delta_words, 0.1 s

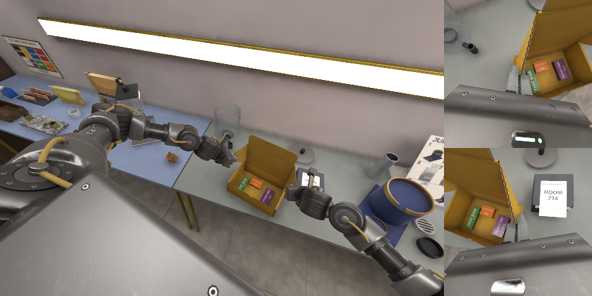R 290 668 365, 8 75 66, 100 -5 -7, 2. L 59 667 514, 56 75 35, 49 5 -87, 2. Base. Camera 822, 0 76 65, 100 0 0

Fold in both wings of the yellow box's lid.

R left 12 down 5 near 1 tipaway 3 cw 9 tipright 1 close 2 L right 5 down 4 near 11 tipaway 1 ccw 9 tipright 3 close 2 B500500500
